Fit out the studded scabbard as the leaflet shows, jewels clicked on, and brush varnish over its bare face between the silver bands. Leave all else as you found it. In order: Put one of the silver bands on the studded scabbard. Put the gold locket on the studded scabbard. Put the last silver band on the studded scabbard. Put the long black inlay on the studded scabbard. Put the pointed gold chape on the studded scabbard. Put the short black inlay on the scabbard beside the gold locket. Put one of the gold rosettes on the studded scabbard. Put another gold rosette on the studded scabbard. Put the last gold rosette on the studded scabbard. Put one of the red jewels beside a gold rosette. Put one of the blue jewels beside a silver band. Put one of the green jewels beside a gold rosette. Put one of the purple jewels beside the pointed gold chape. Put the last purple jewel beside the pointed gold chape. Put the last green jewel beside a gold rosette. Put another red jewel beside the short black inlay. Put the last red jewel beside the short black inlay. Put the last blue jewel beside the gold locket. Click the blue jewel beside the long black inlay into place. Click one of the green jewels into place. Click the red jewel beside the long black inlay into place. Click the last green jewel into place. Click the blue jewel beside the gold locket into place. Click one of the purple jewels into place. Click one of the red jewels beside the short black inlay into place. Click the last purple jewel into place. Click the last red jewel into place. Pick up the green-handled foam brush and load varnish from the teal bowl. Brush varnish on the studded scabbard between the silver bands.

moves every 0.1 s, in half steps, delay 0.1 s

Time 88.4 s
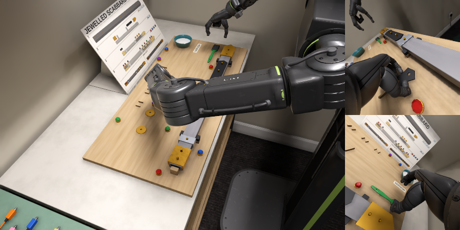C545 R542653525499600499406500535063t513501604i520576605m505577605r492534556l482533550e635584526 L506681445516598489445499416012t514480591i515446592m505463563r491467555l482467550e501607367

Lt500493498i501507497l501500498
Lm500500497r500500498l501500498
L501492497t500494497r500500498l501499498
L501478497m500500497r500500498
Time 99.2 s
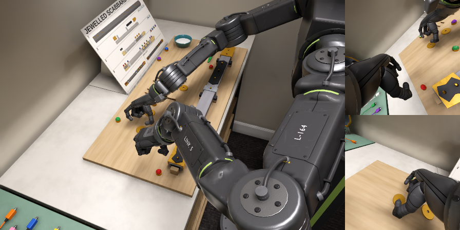C545 R465671410485591461406500535030t513510591i513569592m505536563r492534555l482533550e547620472 L481653367500600500593500464022t514485590i513436591m505464562r492466555l483467550e531587291

hold
hold
R503498503
R504498505 L503498503
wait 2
R503498501
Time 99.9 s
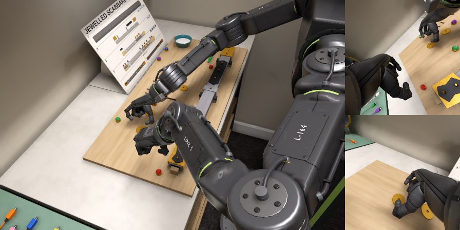C545 R465671410485591461406500535030t513510591i513569592m505536563r492534555l482533550e547621473 L481653367500600500593500464022t514485590i513436591m505464562r492466555l483467550e531587291

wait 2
R503510501
R504524499
R504540499
R504548499
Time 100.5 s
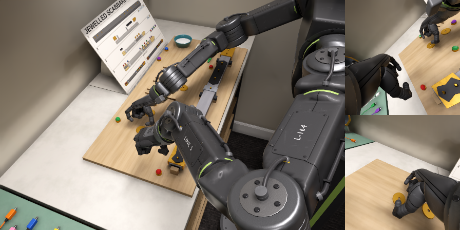C545 R465674410485591461406500535030t513510591i513569592m505536563r492534555l482533550e548622472 L481653367500600500593500464022t514485590i513436591m505464562r492466555l483467550e531587291

R504542500
R503532501t500502500i500497500
R503518501t500504500i500495500
R503510501i500495500
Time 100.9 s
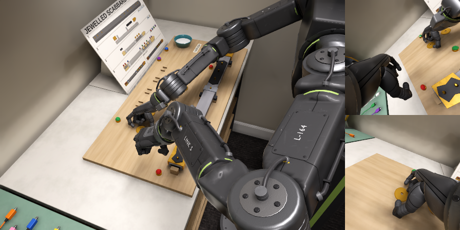C545 R465680410486591461406500535029t513511591i513567592m505536563r492534555l482533550e549624470 L481653367500600500593500464022t514485590i513436591m505464562r492466555l483467550e531587291

Rt501505500i501495500
Ri501495500
Ri501495500
Rt500502500i500495500
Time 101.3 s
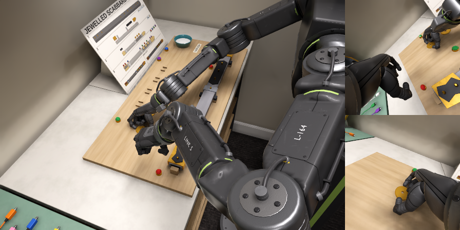C545 R465681410485591461406500535021t514516591i514561592m505536563r492534555l482533550e549625469 L481653367500600500593500464022t514485590i513436591m505464562r492466555l483467550e531587291

Rt499499499i500498499
Rt499502499i500496498m500500498r500500498l500500498
Rm500500497l501500498
Rt501506499i501495499r500500497
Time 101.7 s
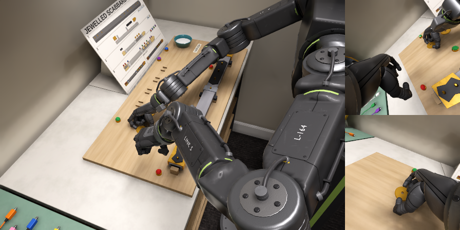C545 R465681410485591461406500535020t513515591i514559591m505536561r492534554l482533549e549625469 L481653367500600500593500464022t514485590i513436591m505464562r492466555l483467550e531587291

Rt501505499m500500497l501500498
Rt500503499i500496499m500500497r500500498
R502492499i501495499r500500498l500500498
R502476499t500504498m500500498r500500498l500500498e493488509
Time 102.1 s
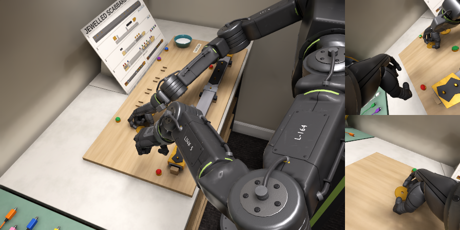C545 R466681410485591461406500535020t514516591i514560592m505536558r492534552l483533547e549625469 L481653367500600500593500464022t514485590i513436591m505464562r492466555l483467550e531587291

R506450504t500503498m500500498e490478523
R513422510i500495498m500501498r500501499l500501499e492468540
R530414527e503468563 L503496501
R558428550i500494498
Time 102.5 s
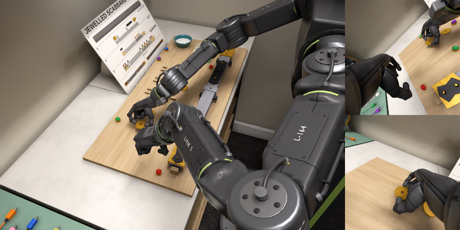C545 R466673411485591461406500535020t514517591i514560592m505537555r492534550l482534545e548622472 L481653367500600500593500464022t514485590i513436591m505464562r492466555l483467550e531588291

R580452574t499503499i501493498r499501499l500501499 L503498501
R596476587t499504499i501492497m500500499
R602492593t499505499m500500498r500501498l500501499e575500610
R605498595t500506498i502491496l500500499e584496607
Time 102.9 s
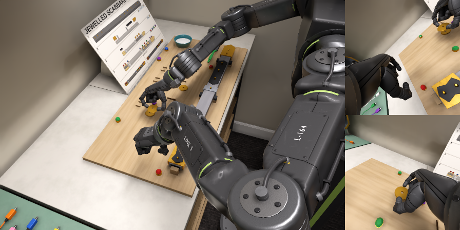C545 R479665422485591461407500536020t514517591i514560592m505537554r491535549l482535544e554620488 L481653367500600501593500464022t514485590i513436591m505464562r492466555l483467550e531587291

R605500595499498498500l500500499e591490602
R605500595e597486596
R606502596e604480591
R606502596e610474584
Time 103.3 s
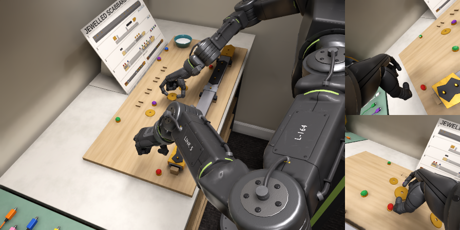C545 R495665438485591460406500535020t514516591i515560592m505537553r492536548l482535543e568619505 L481653367500600501593500464022t514485590i513436591m505464562r492466555l483467550e531587291

R608502596e616466578
R605500595
R605500595
R605502595
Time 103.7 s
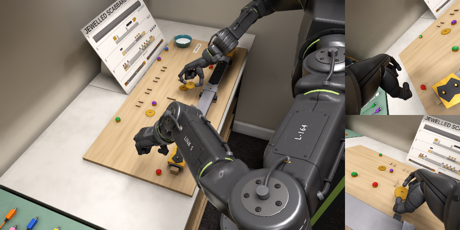C545 R512665454485591460406500535020t514516591i515560592m505537553r492536548l482535543e587615519 L481653367500600500593500464022t514485590i513436591m505464562r492466555l483467550e531587291

R598502588
R589500579
R574500564
R554500546
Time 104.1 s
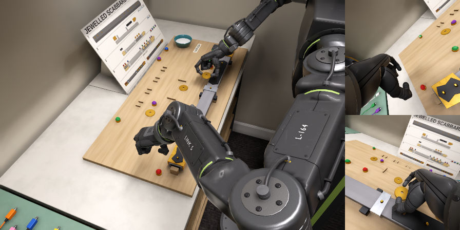C545 R529665469485591460406500535020t514516591i515560592m505537553r492536548l482535543e612604527 L481653367500600500593500464022t514485590i513436591m505464562r492466555l483467550e531587291

R535500529
Rt499504498i500493498r500501499
Rt499502498i500495498
Rm500500501r500500501l500500501
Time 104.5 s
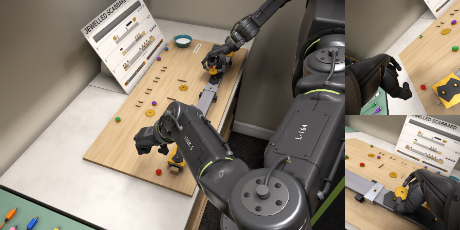C545 R533665473485591460406500535020t514516591i514560592m505537553r492536547l482535543e617601528 L481653367500600500593500464022t514485590i513436591m505464562r492466555l483467550e531587291

Rm500500502r500499502
Rt500502499
hold
hold
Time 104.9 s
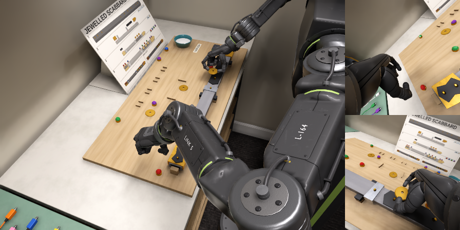C545 R533665473486591460406500535020t514516591i514560592m505537555r492536549l481535544e617600528 L481653367500600500593500464022t514485590i513436591m505464562r492466555l483467550e531587291

R502500499
hold
R501500497
Rt499502499m500500501l501499501
hold
R502500499
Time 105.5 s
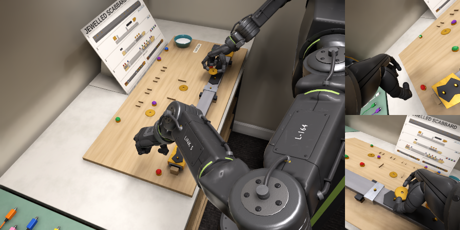C545 R533665473486591460406500535020t514516591i514560592m505537555r492535549l482535544e617601528 L481653367500600500593500464022t514485590i513436591m505464562r492466555l483467550e531587291

hold
hold
R503502497498500501500
R506504493
R507506491497500503500
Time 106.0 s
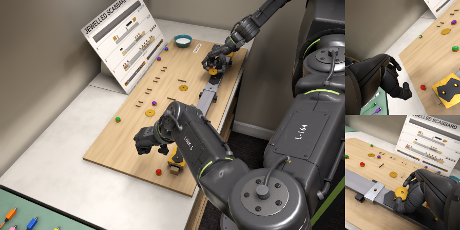C545 R533666473486591460406500535020t514516591i514560592m505537556r492535549l482534545e617601528 L481653367500600500593500464022t514485590i513436591m505464562r492466555l483467550e531587291

R508506488
R506508489498500505500
R508508488497500503500
R507508491497500503500
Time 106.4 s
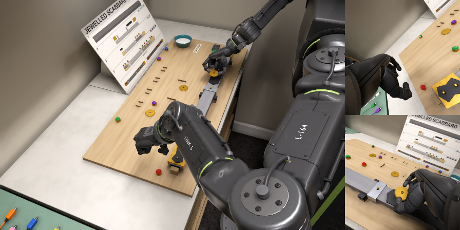C545 R534667471484590459406499535020t514516591i514560592m505537556r492535549l482534545e617602527 L481653367500600500593500464022t514485590i513436591m505464562r492466555l483467550e531587291

R507506491497502503500
R506508493
R505508496
R502508499
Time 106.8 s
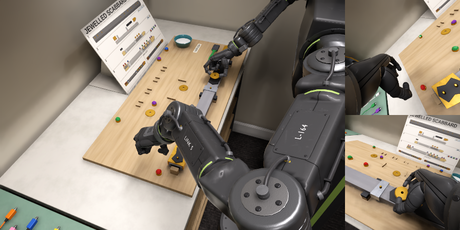C545 R535668469482589457407498535020t514516591i514560592m505537556r492535549l482534545e618603527 L481653367500600500593500464022t514485590i513436591m505464562r492466555l483467550e531587291

R502508499
R502508499
R502510499
R502512499
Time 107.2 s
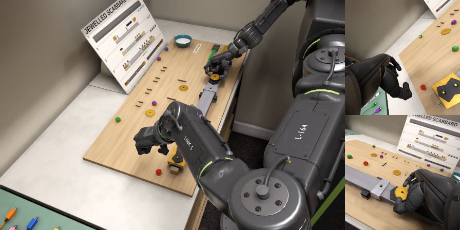C545 R535670469482589457407498536020t514516591i514560592m505537556r492535549l482534545e617604527 L481653367500600500593500464022t514485590i513436591m505464562r492466555l483467550e531587291

R502512499
hold
hold
hold
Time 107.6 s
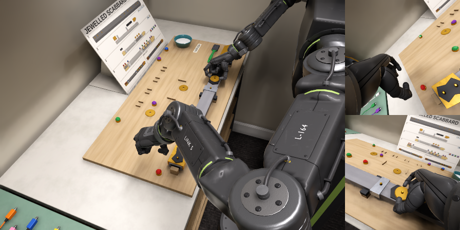C545 R535672469482589457407498536020t514516591i514560592m505537556r492535549l482534545e617605526 L481653367500600500593500464022t514485590i513436591m505464562r492466555l483467550e531587291

hold
R502500499t499501499i500497499
R502502499t499500500i500499500
Rt500499500i500501500
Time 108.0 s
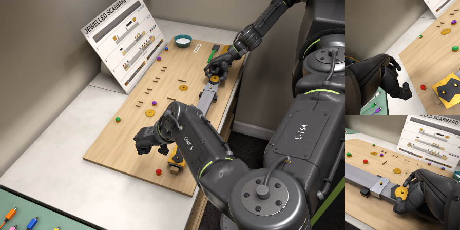C545 R535672469482589457407498536020t514516591i514560592m505537556r492535549l482534545e617605526 L481653367500600500593500464022t514485590i513436591m505464562r492466555l483467550e531587291

Rt500498500i500502500
Rt500497500i500503500
R501498502t500496500i500504500
R503486501t498494500i499508499m500499502r500500502l500500501
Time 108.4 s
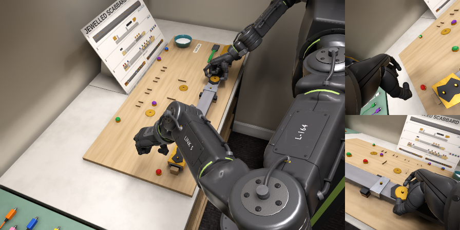C545 R535672469482589457407498536024t514514591i514562592m505537556r492535549l482534545e617605526 L481653367500600500593500464022t514485590i513436591m505464562r492466555l483467550e531587291

R499470498t498496500m500499504r500500503
R487448490500496500500t499498500i499504500m500500505l500500501e488478507
R466434479500490500500t501500500m500500504l500500501e466482507
R438444462500484500500r500500502l500500501e432498503
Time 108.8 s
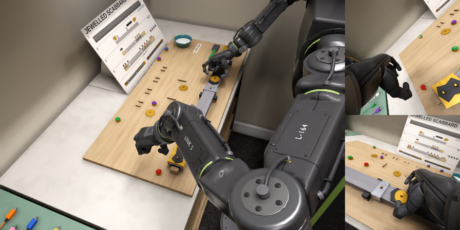C545 R534667469482589457406498535031t512509591i513569591m505537560r492535552l482534546e617604527 L481653367500600500593500464022t514485590i513436591m505464562r492466555l483467550e531587291

R411464447502478499500l500500501
R396484435502474499500m500500501l500500501
R387492430502472499500r500499501l500500501
R387496430502472499500l500500501
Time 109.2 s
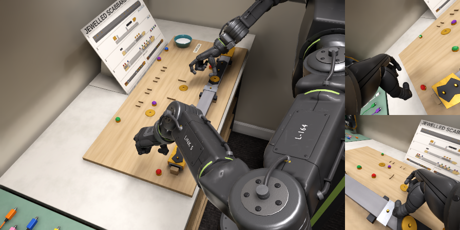C545 R520661460489589456403499523031t513509591i513569592m505536562r492535553l482534547e603605526 L481653367500600500593500464022t514485590i513436591m505464562r492466555l483467550e531588291

R387496430502474499500r500499501l500500501
R387496430503474501500r500499501l501499502e371500449
R387496430503474501500e373490442
R387496430503472501500l500500501
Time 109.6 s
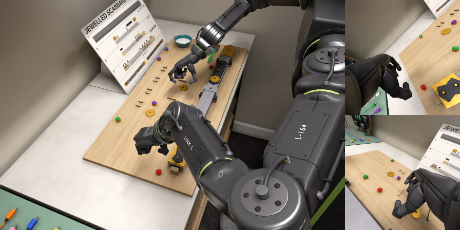C545 R501661448496590456400499507031t513509591i513569592m505537562r492534555l482533549e582608520 L481653367500600500593500464022t514485590i513436591m505464562r492466555l483467550e531587291

R387496430503472501500l500500501
R388500432503474501500
R394508436503476501500
R416528449503482501500
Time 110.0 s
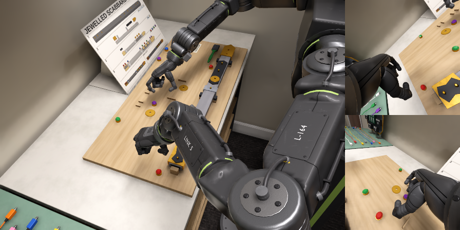C545 R482661436504590457400500491031t513509591i513569592m505537562r492534555l482533550e561604508 L481653367500600500593500464022t514485590i513436591m505464562r492466555l483467550e531588291

R444548466501488502500
R470552484501494504500
R490546495
R498528501501500502500
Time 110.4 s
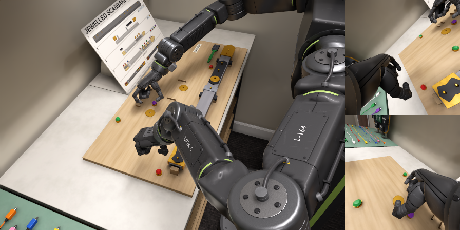C545 R473668430507590458401500483031t513509591i513569592m505537562r492534555l482533550e551606496 L481653367500600500593500464022t514485590i513436591m505464562r492466555l483467550e531588291

hold
R503504501
hold
hold
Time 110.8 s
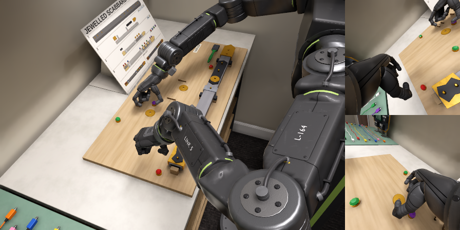C545 R472671430507591458401500483031t513509591i513569592m505537562r492534555l482533550e551608494 L481653367500600500593500464022t514485590i513436591m505464562r492466555l483467550e531588291

hold
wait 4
R503504501e497496497
R503514501
R503528501
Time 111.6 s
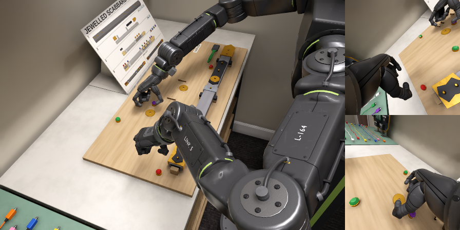C545 R472671431507591458401500483031t513509591i513569592m505537562r492534555l482533550e551608494 L481653367500600500593500464022t514485590i513436591m505464562r492466555l483467550e531588291

R503538501
R503542501
R503538503
R503530501
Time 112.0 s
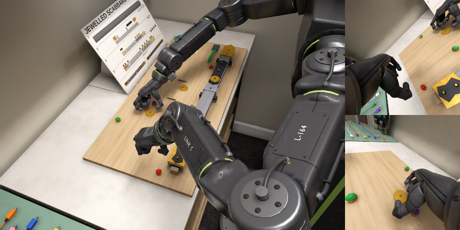C545 R472677431507591458401500483031t513509591i513569592m505537562r492534555l482533550e551611492 L481653367500600500593500464022t514485590i513436591m505464562r492466555l483467550e531588291

R503518501t500502500i500498500
R503512501t500504500i501496500
hold
R503502501t500505500i500495500
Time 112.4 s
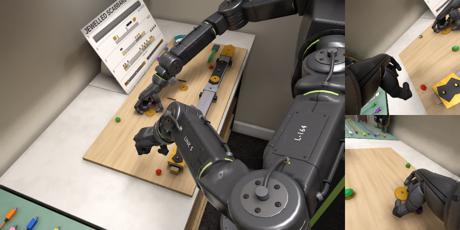C545 R472681431507591458401500483027t513512591i513566592m505537562r492534555l482533550e551614490 L481653367500600500593500464022t514485590i513436591m505464562r492466555l483467550e531588291

Rt500504499i500495500
Ri500495500
Rt501502500i501495500
Ri501495500
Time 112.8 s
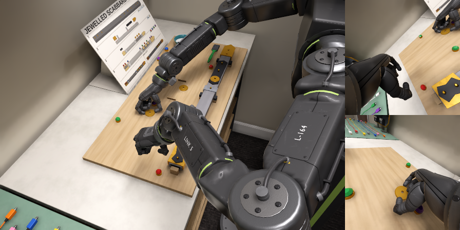C545 R472681431507591458401500483020t513516591i514561592m505537562r492534555l482533550e551614490 L481653367500600500593500464022t514485590i513436591m505464562r492466555l483467550e531588291

Rt500499500i501498499
Rt499502499i500497498m500500498r500500499l500500498
Rm500500497r500500498
Rt500506499i501495499r500500497
Rt500504499i501495499m500500497l501500498
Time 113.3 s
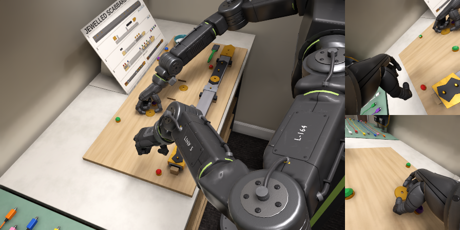C545 R472681431507591458401500483020t514516591i514560591m505537560r492534554l482533549e551614490 L481653367500600500593500464022t514485590i513436591m505464562r492466555l483467550e531588291

R503490501t500503499r500500498
R502476499m500500497r500500498l500500498
R508448503500502500500
R517418511500504500500i500495499r499501499l500501499e508454542
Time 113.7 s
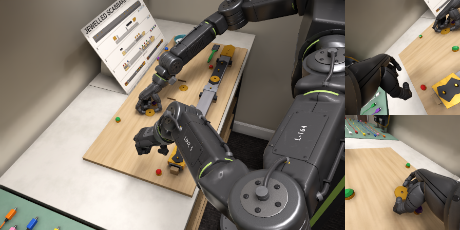C545 R472680431507591458401500483020t514516591i514560592m505537558r492534551l483533547e551613491 L481653367500600500593500464022t514485590i513436591m505464562r492466555l483467550e531588291

R539410528500508500500l500501499e525448565
R568428553500514500500t500504498i501494498m500501499r500501499l500501499
R595456573499520498500t499505498i501493497m500501498r500501498l500501498
R608480587499522498500i501492497
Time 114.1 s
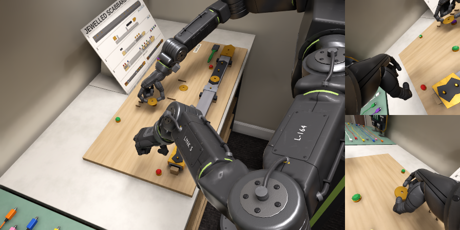C545 R477668435505591459401500487020t514517591i514560592m505537556r492534550l482534546e555606500 L481653367500600501593500464022t514485590i513436591m505464562r492466555l483467550e531587291

R616492590499524498500t499506498m500500498r500501498
R617498592499524498500t500507498i502491497l500500499
R617500592499524498500r500501499
R617500592499524498500m500500499e631490561
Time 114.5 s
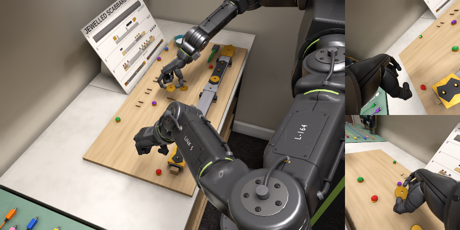C545 R494665449499591458400500501020t514517591i514560592m505537554r492535548l482535544e573606516 L481653367500600500593500464022t514485590i513436591m505464562r492466555l483467550e531587291

R617500592499524498500e632480552
R619502591499526498500e635470544
R617502592499526498500
R617502592499526498500
